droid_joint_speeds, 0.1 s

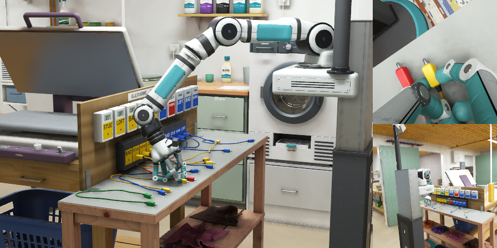R joints -39 79 61 20 68 24, 428 403 12, -53 -2 -85, 85 3 -53, 39, tips 0 28 100, 11 -1 142, 16 22 108, -16 22 108, -13 -1 143. Torso joints 831. Base. Camera -346 2206 562, 38 -91 -18, -92 -38 0

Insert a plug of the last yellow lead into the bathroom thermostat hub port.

[-0.01, -0.08, 0.00, -0.22, -0.12, -0.03, 0.76, 0.000, 0.000, 0.000, 0.000, 0.000, 0.000, 0.000, 0.000, 0.000, 0.000, 0.000, 0.000, 0.000, 0.000, 0.000, 0.001, 0.000, 0.000, 0.00]
